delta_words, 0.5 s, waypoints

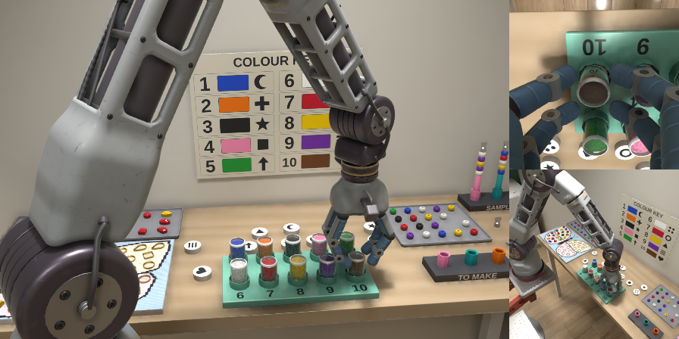R 166 473 720, 2 100 0, -100 2 -7, 27, tips 19 -22 146, 18 21 146, -18 22 146, -18 -21 146. Camera 537, -1 39 92, 100 3 0

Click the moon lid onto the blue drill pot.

R left 36 up 32 away 67 tipaway 0 open 9t500496501i500505500m500503500r500495500
